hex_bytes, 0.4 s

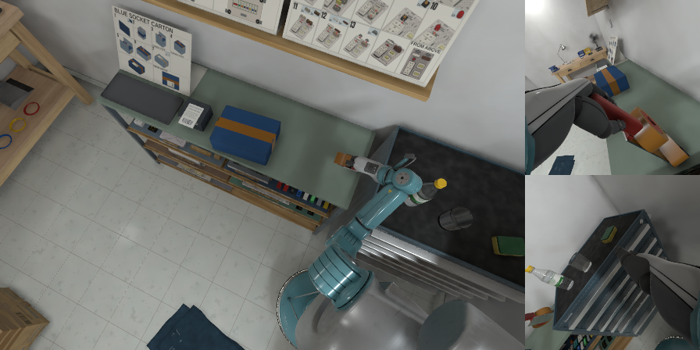R 601 1022 -130, -40 22 89, 88 36 30, 30, tips 56 104 74, 27 144 96, 5 154 102. L 346 996 402, 0 92 38, 93 14 -34, 16, tips 17 -30 124, 21 -61 126, 4 -61 126. Base. Camera 2072, -1 94 34, 100 1 0

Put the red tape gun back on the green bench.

800800800800800800B0D8008008008008008008008008003BE8149647B77EC73AFC97F48097FF800800800800800800800800800
